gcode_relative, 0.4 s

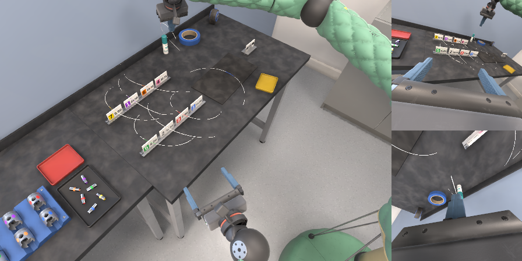R 910 -724 212, 16 -26 -95, 84 54 0, 0. L 691 -96 156, 56 -80 -21, -80 -59 7, 110. Camera 675 193 826, 9 -56 -82, -99 -14 -1

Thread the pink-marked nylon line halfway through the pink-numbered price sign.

T1 G91 G1 X48.0 Y33.8 Z-75.3 A0.2 B0.2 C5.6 S0.1
